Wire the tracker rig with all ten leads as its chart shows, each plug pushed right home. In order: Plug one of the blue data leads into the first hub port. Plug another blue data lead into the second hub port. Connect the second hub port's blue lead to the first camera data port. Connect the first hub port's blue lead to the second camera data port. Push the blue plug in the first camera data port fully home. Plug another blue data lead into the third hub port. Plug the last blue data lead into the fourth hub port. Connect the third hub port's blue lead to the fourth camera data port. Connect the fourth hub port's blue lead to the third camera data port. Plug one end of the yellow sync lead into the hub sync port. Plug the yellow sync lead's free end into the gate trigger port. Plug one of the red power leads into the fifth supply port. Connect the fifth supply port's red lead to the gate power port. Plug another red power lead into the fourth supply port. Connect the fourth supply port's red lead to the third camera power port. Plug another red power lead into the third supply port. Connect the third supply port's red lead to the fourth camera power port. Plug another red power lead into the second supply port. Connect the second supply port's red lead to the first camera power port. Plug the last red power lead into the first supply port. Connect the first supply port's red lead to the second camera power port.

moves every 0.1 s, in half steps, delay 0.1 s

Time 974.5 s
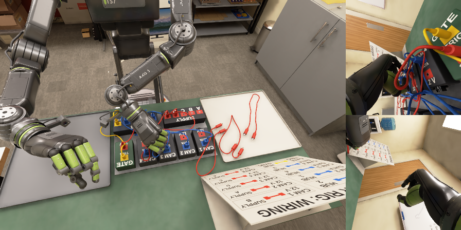C555 R459591272550547428580443519013t515527624i515567625m506543574r490541566l478539559e386586368 L496633313561579509466516593012t517472606i518434608m506456575r490460566l479461560e511576385

L505514504
L504510502
hold
hold
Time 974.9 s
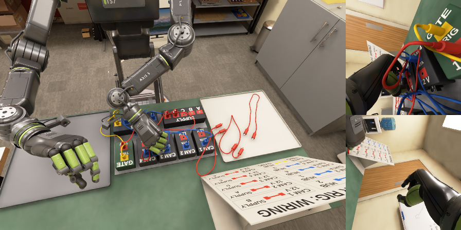C555 R459591272550547428580443519013t515527624i515567625m506543574r490541566l478539559e386586368 L496636313561579509466516593012t517472606i518434608m506456575r490460566l479461560e510577385

hold
L502498503
L502502503
L502506503
L502508503
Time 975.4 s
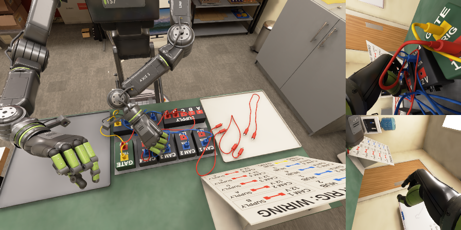C555 R459591272550547428580443519013t515527624i515567625m506543574r490541566l478539559e386586368 L496636313561579509466516593012t517472606i518434608m506456575r490460566l479461560e510577385

L502510503
L502510503
L502508503
L502506503m499500500
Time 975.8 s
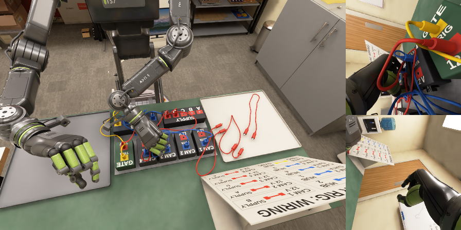C555 R459591272550547428580443519013t515527624i515567625m506543574r490541566l478539559e386586368 L496638314561579508466516592012t517472606i518434608m507456574r490460566l479461560e509578386

Li500501499
hold
hold
L502498503501504502500
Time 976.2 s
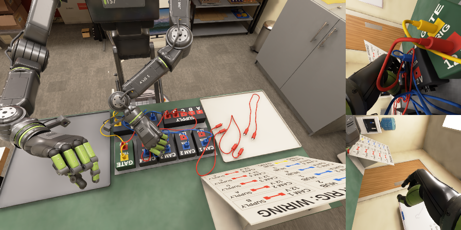C555 R459591272550547428580443519013t515527624i515567625m506543574r490541566l478539559e386586368 L496639314561579509466516593011t517472606i518435607m506456574r490460566l479461560e509579386

L502500503504508502500
L502500503508516502500
L500500504511522503500
L499502506513524502500m501500500
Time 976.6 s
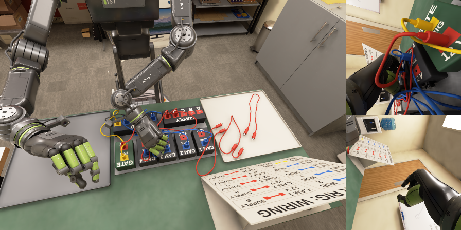C555 R459591272550547428580443519013t515527624i515567625m506543574r490541566l478539559e386586368 L496639314561579506476511597011t517472606i518435607m506456574r490460566l479461560e514578386

L499504506513524502500
L500504504510520501500
L500506504507514500500r499500501
L499506503506508501500
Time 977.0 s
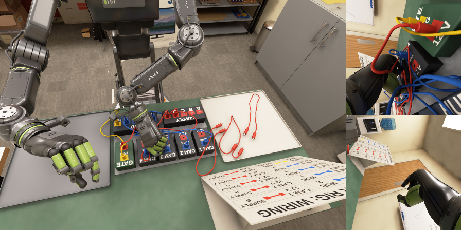C555 R459591272550547428580444519013t515527624i515567625m506543574r490541566l478539559e386586368 L496640314561579503490504599011t517472606i518435607m507456574r491460566l479461560e519578387

L499506503m500501500
hold
Lm499501500
hold
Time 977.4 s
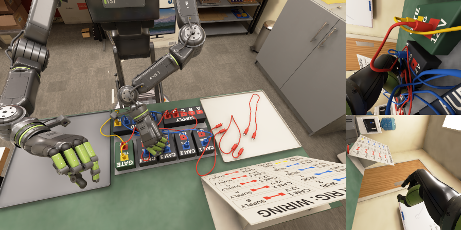C555 R459591272550547428580443519013t515527624i515567625m506543574r490541566l478539559e386586368 L496640314561579502492503600011t517472606i518435607m507457575r490460566l479461560e520578387

Lr499499501
hold
hold
L499504503m500499500
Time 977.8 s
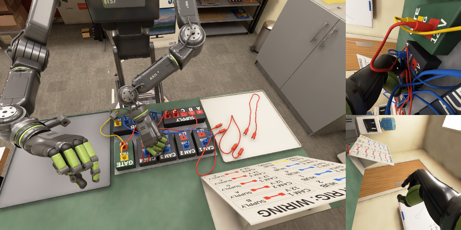C555 R459591272550547428580444519013t515527624i515567625m506543574r490541566l478539559e386586368 L496640314561579502492503600011t517472606i518435607m506457574r490460566l479461560e520578387

L499502503
L499500503503504501500r500499501
L497498502504508500500
L495500503506508499500m501500500
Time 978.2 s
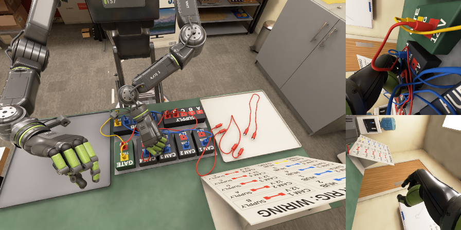C555 R459591272550547428580444519013t515527624i515567625m506543574r490541566l478539559e386586368 L496640314561579501495502600012t517472606i518435607m506456574r490460566l479461560e521577387

L495504503506508499500
hold
L497506502i500500501
hold
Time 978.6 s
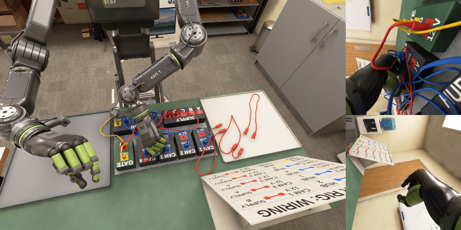C555 R459591272550547428580444519013t515527624i515567625m506543574r490541566l478539559e386586368 L496640314562579501498501600012t517472606i518435607m507456574r490459566l479461560e521577387

hold
L498504504503502501500
Lm499500500r499500500
hold
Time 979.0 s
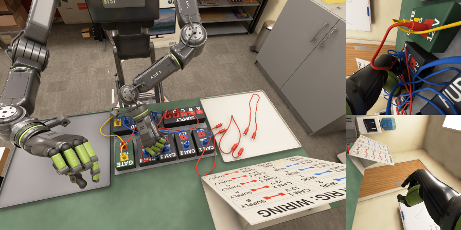C555 R459591272550547428580444519013t515527624i515567625m506543574r490541566l478539559e386586368 L495640314561579501498500600012t517472606i518434608m507456574r490459566l479461560e521577387

hold
hold
Li499500499
hold
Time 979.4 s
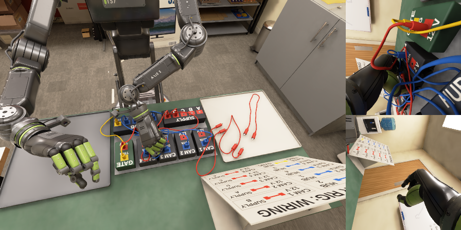C555 R459591272550547428580444519013t515527624i515567625m506543574r490541566l478539559e386586368 L495640314561579501498500600012t517472606i518434608m506456574r490460566l479461560e521577387

hold
Lr500501500
hold
hold
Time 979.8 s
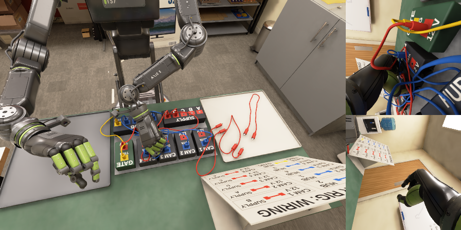C555 R459591272550547428580444519013t515527624i515567625m506543574r490541566l478539559e386586368 L495640314561579501498500600012t517472606i517434608m506456574r490460566l479461560e521577387

hold
hold
hold
Lr500499500
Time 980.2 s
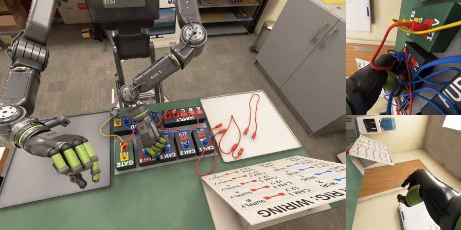C555 R459591272550547428580444519013t515527624i515567625m506543574r490541566l478539559e386586368 L495640314561579501498500600012t517472606i517434608m506456574r490460566l479461560e521577387

hold
hold
L499504503i500501500
Lt500495500i500505500
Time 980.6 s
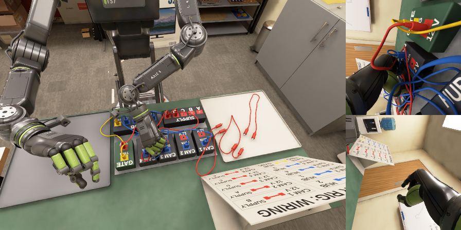C555 R459591272550547428580444519013t515527624i515567625m506543574r490541566l478539559e386586368 L495640314561579501499500600012t517472606i517434608m506456574r490460566l479461560e521577387

hold
Li500505500
Li501505500
Li501505500
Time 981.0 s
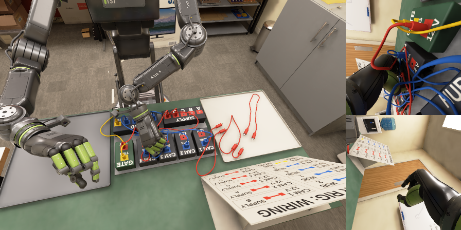C555 R459591272550547428580444519013t515527624i515567625m506543574r490541566l478539559e386586368 L495640314561579501499500600005t517468607i518438608m506457574r490460566l479461560e521577387

Lt501502500i501505500
Lt501500499i500502499
Lt501496498i501504498m500500498r500500498l500499498
Lt500494498i500505497m500500497r500500497l501500497
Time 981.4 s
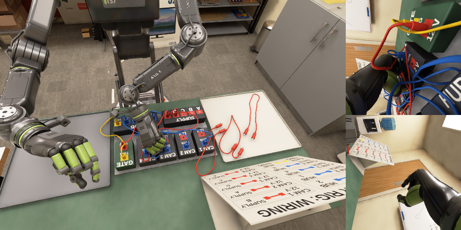C555 R459591272550547428580444519013t515527624i515567625m506543574r490541566l478539559e386586368 L495640314561579501499500600003t518468606i519442608m506456574r491460566l479461559e521577387

Ll501500497
Lm500500497r499500497l501500497
Lt501496498i501504498m500500497r499500497
Lm500500497l500500498
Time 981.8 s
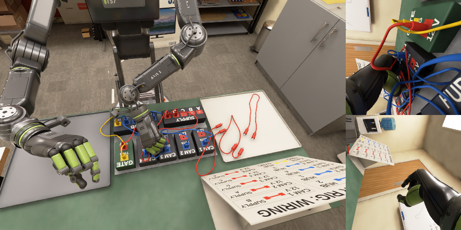C555 R459591272550547428580443519013t515527624i515567625m506543574r490541566l478539559e386586368 L495640314561579501499500600001t517466606i519443607m506456570r490459562l479461555e521577387

Li501505498m500500497r500500497l500500498
Lt500496499m500500497l500500498
hold
Lm500500497r500500497l500499498
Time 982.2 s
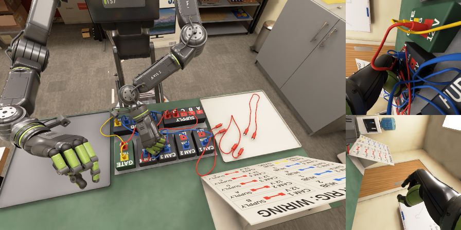C555 R459591272550547428580443519013t515527624i515567625m506543574r490541566l478539559e386586368 L495640314561579501499500600000t518465606i519444608m506456566r490459560l479461554e521577387

hold
hold
Lt501495498m500499498r499499498l500499499
hold
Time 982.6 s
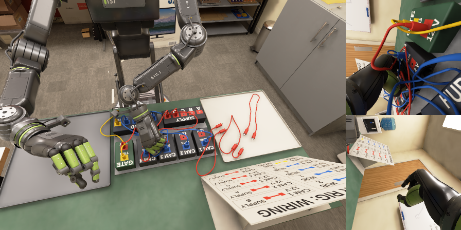C555 R459591272550547428580443519013t515527624i515567625m506543574r490541566l478539559e386586368 L495640314561579501499500600000t517465606i519444608m506456564r491459558l479460552e521577387

hold
Lr500499498l500499499
Li501506497
Lt501491496i502509495m500500501r500499500l500500501
Lt502486493i503513492
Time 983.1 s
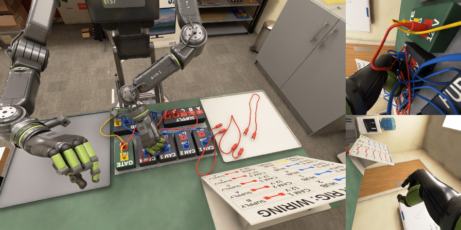C555 R459591272550547428580443519013t515527624i515567625m506543574r490541566l478539559e386586368 L495640314561579501499500600001t518465606i519444608m506455562r490457556l478458551e521577387

L500500504i502512493r499500500l500500501
L500496504t501490495l500500499
L499488503i502509496r500500499
L499474503t501489494i502509495
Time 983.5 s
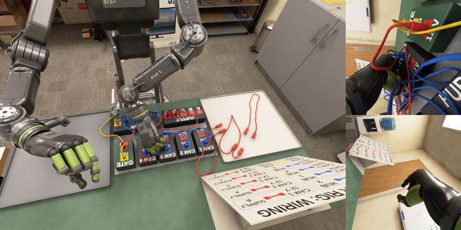C555 R459591272550547428580443519013t515527624i515567625m506543574r490541566l478539559e386586368 L495640314561579501499499600000t518460604i520450605m506455563r489457557l478458551e521577387

L501460502t501491495i502508496m500500499r500500499
L501450502t501494498i501505498r500500499
L502454503t501495498i501504498
L501466502t500495498
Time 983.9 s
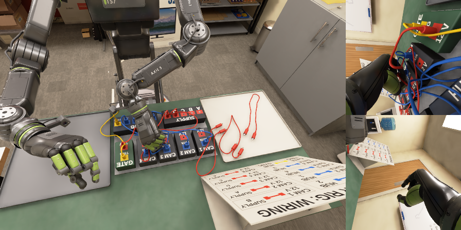C555 R459591272550547428580443519013t515527624i515567625m506543574r490541566l478539559e385586369 L495633314561579501499499600000t518460605i520450606m506455562r490457556l478459551e523574386

L501480502
Lt500494497i500505497
Lt501493497i501506497
L499496503t501491496i501508496
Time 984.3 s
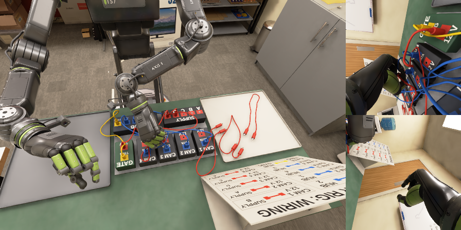C555 R459591272550547428580443519013t515527624i515567625m506543574r490541566l478539559e385586369 L495629314561579501499499600000t517460605i519450607m506455562r490457556l478459551e524572386

Lt502490494i502510494
Lt501489494
Lt502487492i500511492
Li502512492
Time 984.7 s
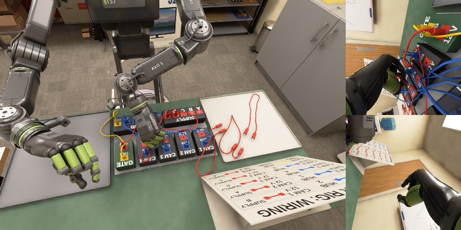C555 R459591272550547428580443519013t515527624i515567625m506543574r490541566l478539559e385586368 L495628314562579501499499600000t516459606i519450607m506455562r490457556l478459551e524572385

Lt503486492
hold
Li502513491
hold
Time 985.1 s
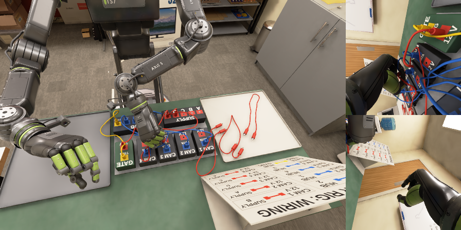C555 R459591272550547428580443519013t515527624i515567625m506543574r490541566l478539559e385586368 L495628314562579501499499600000t516459606i520450607m506455562r490457556l478459551e524572385

Lt503486491
hold
hold
hold
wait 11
